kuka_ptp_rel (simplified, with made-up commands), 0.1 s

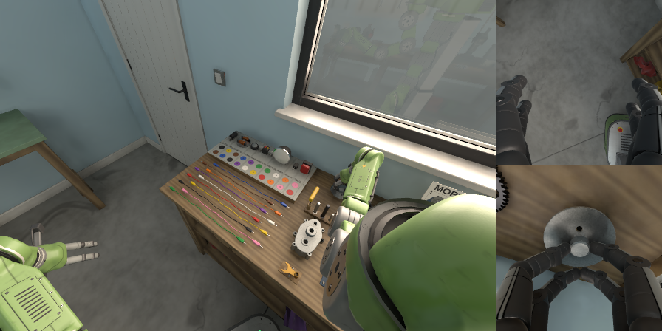R joints 56 33 10 56 154 103 34, 442 -679 46, 22 -14 -97, 52 85 0, 20, tips 18 -17 147, 18 20 147, -18 8 144, -18 -5 143. L joints 26 -26 76 67 145 113 -153, 512 392 166, 40 15 -91, 3 -99 -15, 126, tips 18 74 147, 18 -74 147, -18 -74 147, -18 74 147. Torso joints 788. Base. Camera 107 -35 776, 64 -28 -72, -41 -91 0

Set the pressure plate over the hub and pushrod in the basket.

R: PTP_REL {A1 0.00, A2 0.07, A3 0.05, A4 -0.01, A5 -0.08, A6 0.16, A7 -0.06}
R: GRIP(5.0)
R: SET_thumb({thumb_x 0.0, thumb_y 1.2, thumb_z -1.0})
R: SET_index({index_x 0.0, index_y -1.8, index_z -0.8})
R: SET_middle({middle_x 0.0, middle_y -1.6, middle_z -0.8})
R: SET_ring({ring_x 0.0, ring_y 1.9, ring_z -1.1})
